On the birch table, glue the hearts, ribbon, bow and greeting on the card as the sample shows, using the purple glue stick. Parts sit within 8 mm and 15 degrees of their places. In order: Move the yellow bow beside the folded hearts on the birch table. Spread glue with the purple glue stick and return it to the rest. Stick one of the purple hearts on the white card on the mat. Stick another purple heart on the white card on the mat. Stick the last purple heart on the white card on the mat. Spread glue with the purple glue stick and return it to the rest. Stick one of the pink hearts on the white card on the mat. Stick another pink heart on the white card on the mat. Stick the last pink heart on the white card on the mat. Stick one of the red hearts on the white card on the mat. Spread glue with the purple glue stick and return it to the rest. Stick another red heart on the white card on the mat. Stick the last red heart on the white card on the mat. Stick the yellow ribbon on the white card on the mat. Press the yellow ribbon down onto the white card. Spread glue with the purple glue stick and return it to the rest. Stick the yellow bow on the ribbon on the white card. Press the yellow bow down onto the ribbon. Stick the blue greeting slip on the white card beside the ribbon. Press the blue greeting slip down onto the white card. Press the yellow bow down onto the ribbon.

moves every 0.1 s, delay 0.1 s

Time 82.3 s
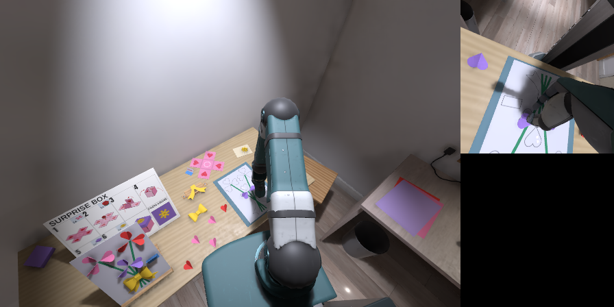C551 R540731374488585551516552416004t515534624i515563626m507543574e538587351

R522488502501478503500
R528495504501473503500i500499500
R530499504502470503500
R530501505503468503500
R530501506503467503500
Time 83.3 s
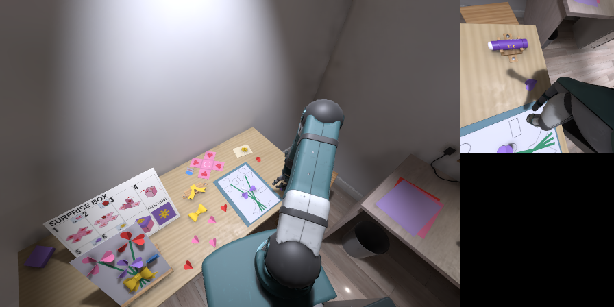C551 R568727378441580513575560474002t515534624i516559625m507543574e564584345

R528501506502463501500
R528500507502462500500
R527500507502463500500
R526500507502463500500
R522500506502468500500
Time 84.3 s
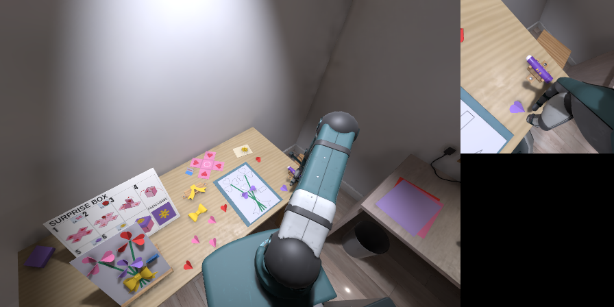C551 R589727381454580461561561551002t515534624i516559625m507543574e576592343

R499501501
R498502503500501500500
R496506506500502500500
R494510509500504500500
R492513510500504500500
R491514509501504500500
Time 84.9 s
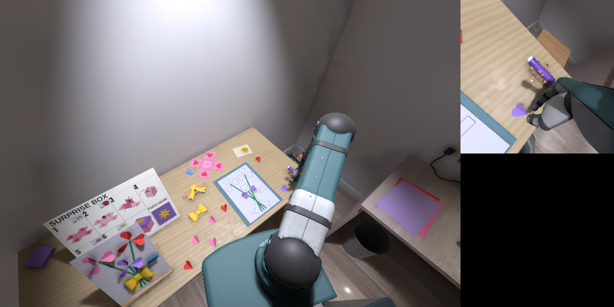C551 R587730383452579462563561549002t515534624i516559625m507543574e575595345

R493513505
R495512501
R496511498500501500500
R497510497
R498508498
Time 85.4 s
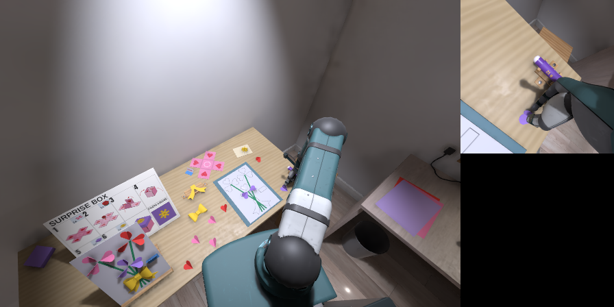C551 R584736385451580465565560546002t515534624i516559625m507543574e574601347

R498505499
hold
hold
hold
Rt500505500i500495500
hold
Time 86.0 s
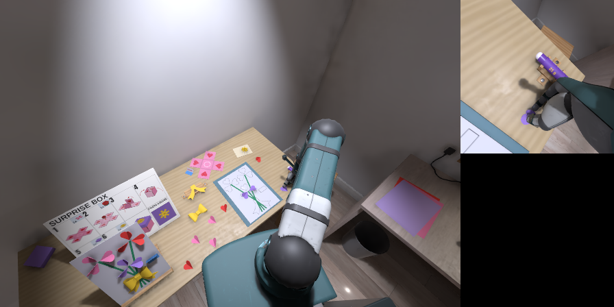C551 R583739385451580465565560546002t515534624i516559625m507543574e574602347

Rt500505500i500495500
Rt500505500i501495500
Rt500505500
R500501500t501504498i501495498m500500499
Rt501508497i501491497m500500497
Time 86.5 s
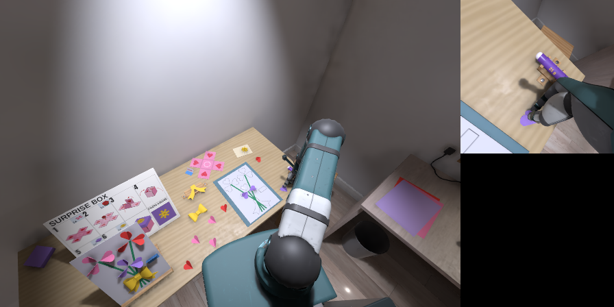C551 R583739385451580465565560546000t515540625i516554626m507543574e574602347

hold
R500497500t501508497m500500497
R500493500m500500497
R499486500m500500497
R498479499m500500497
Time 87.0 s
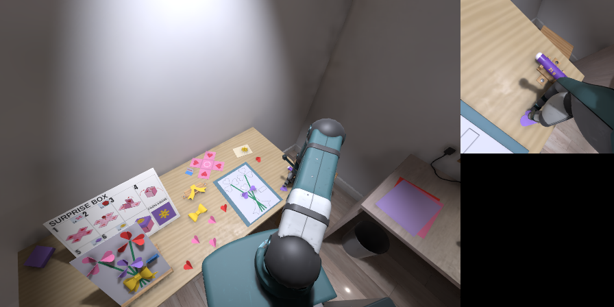C551 R583738384451580465565560546000t515541624i516552626m507543570e574601347

R489476499500501500500
R474478499501503500500m500500497
R458486500501504500500
R445495501501504500500m500500497
R437501501501504500500
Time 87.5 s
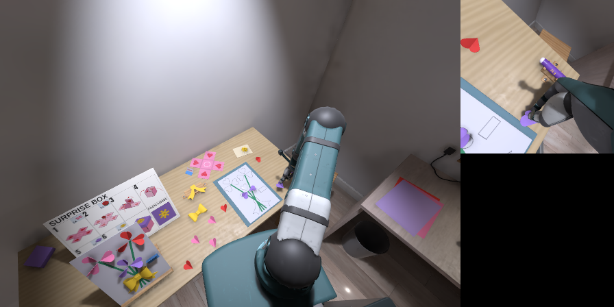C551 R573728384450580468567559545000t515541624i516552626m507544566e567590347

R434503501502504500500
R435502501502504500500m500501498
R437502501502504500500
R446503501501503501500
R461502501501502501500
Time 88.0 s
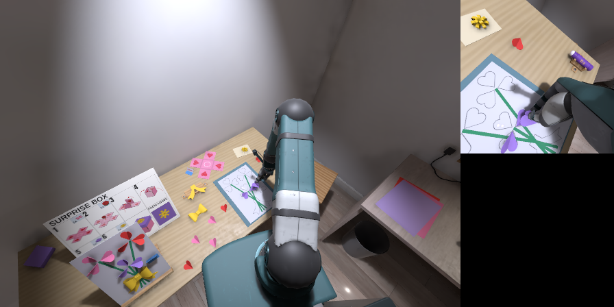C551 R540728385448581474570558542000t515541624i516552626m507544563e546587351

R477501500
hold
R498500500500500500500
R500500500
hold
R500501500
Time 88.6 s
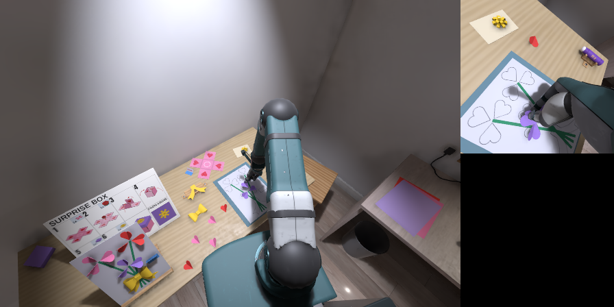C551 R528729385447581475570558541000t515541624i516552626m507545563e538587351

R500503500
R500508501
R499514501
R499517501
R500517501
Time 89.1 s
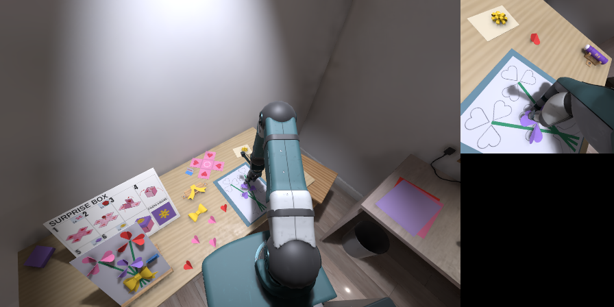C551 R528733385447581475570558541000t515541624i516552626m507545563e537590352

R500513501
R500508500
R500504500
hold
hold
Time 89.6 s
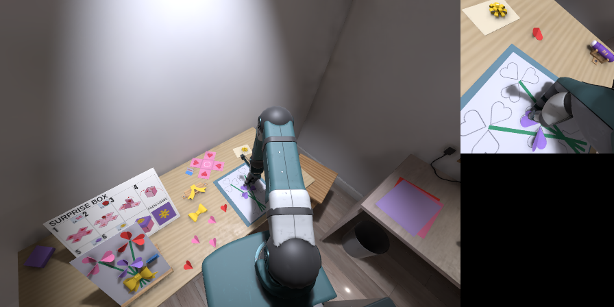C551 R528738386447581475570558541000t515540624i517552626m507545563e537596354

hold
Rt501504499i501496499
Rt500501500i500499500
Rt500498500i500502500
Rt500496500i499504500
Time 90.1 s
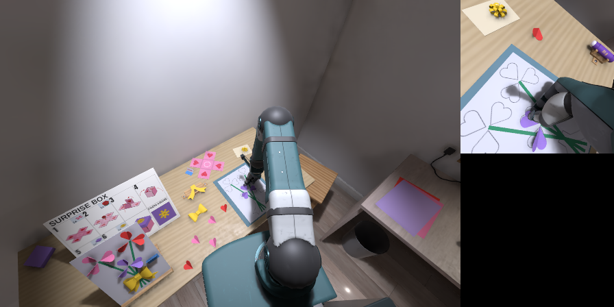C551 R528738386447581476570558541000t515540624i517552626m507545563e537596354

Rt500494500i498511501m500499503
Rt500494500i498513500m500499506
Rt500497500i498511500
Rt501500500i499509498m500500506
Rt500501500i499506499m500500502
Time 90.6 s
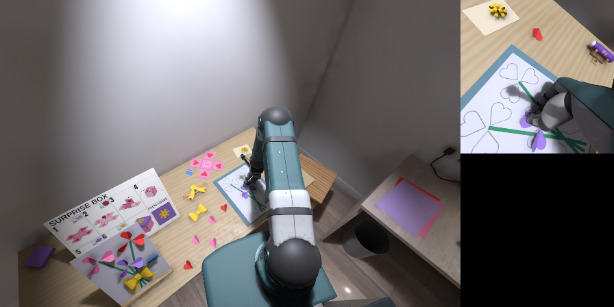C551 R528738386447581476570558541003t515533624i516558625m507544568e537596354

Rm500500502
Rm500500502
hold
R502497501i499503501m499500502
R503492502i499503502m499500502
R506485502i500500502
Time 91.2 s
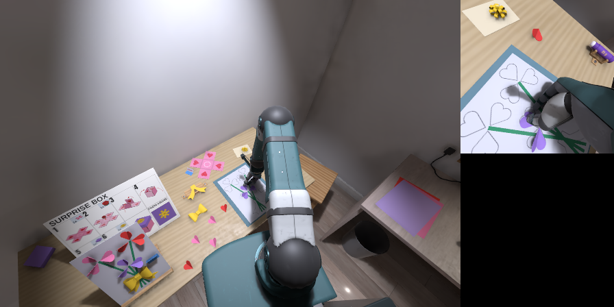C551 R528737386447581476570558541004t515534624i515563625m506543573e538595354

R509477502501500500500i500497501
R518475504504500500500m500500501
R532478505508501499500i500497499
R548485506512502498500
R559491507515502496500
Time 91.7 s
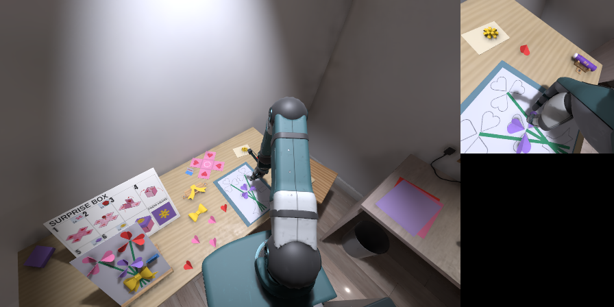C551 R539727388448584483571554545003t515534624i516560626m506543574e543586350

R565495508517502494500
R567496508517502492500
R568496508517502490500
R569497508516501488500
R568497508515501487500
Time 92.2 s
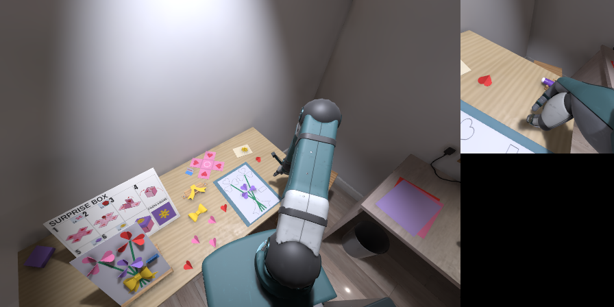C551 R572724394459591511578529555002t515534624i516559625m506543574e563584346

R565498507513501486500
R556498506511501487500
R542499505508501490500
R526499503505500493500
R512500500
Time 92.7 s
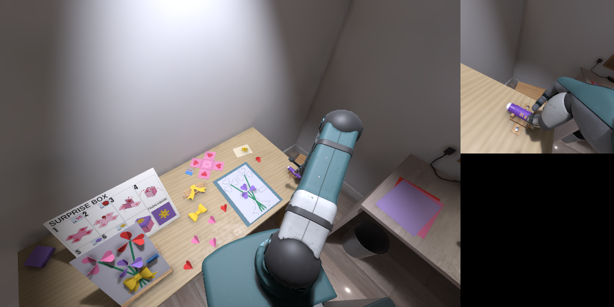C551 R600723399478593529582502557002t515534624i516559625m506543574e577590342

hold
hold
hold
Rt500499500i500503501m500500501
Rt500489502i500514503m500501511
Rt500473502i500528502m499510531
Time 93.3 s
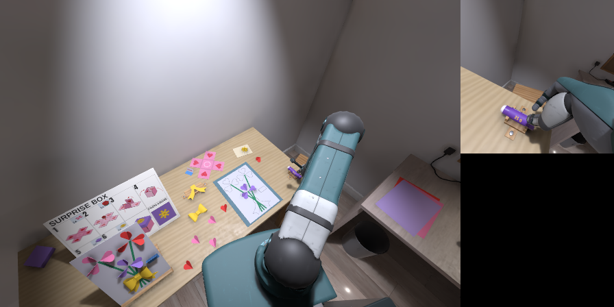C551 R602723399480593529582500557004t515533624i516561626m506543575e578591342

Rt500461499i503535499m498539546
Rt501465497i503531497m498559538
Rm499552519
Rt500490498i503510498m500526502
Rt500497499m500510499
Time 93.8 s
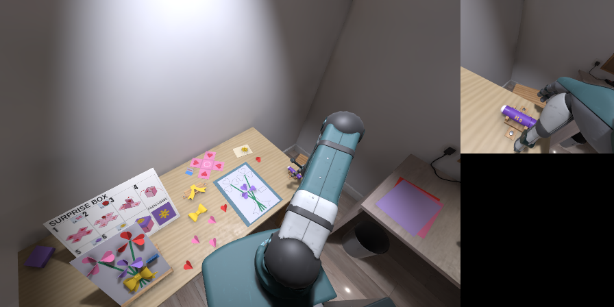C551 R602723399480593529582500557096t515490624i518603625m504601626e578591342

hold
R500501501t500511501i501488501m500488500
R499503502t500516501m500488500
R498508505t500515501i500488500m500488500
R496514510500499500500t500512500i500490500m500488500
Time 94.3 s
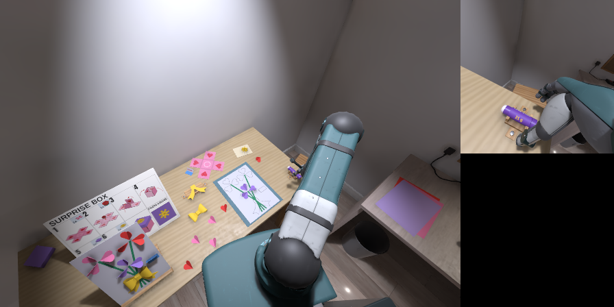C551 R602724399480593529582500558079t515500624i521594626m504594625e578591342

R495519512500498500500t500513500i500488500m500488500
R495520512500498500500t500513500i500488500m500488500
R496518508i500489500
R498516504t500502500i500499500m500498500
R499513501t500501500i500497500m500496500
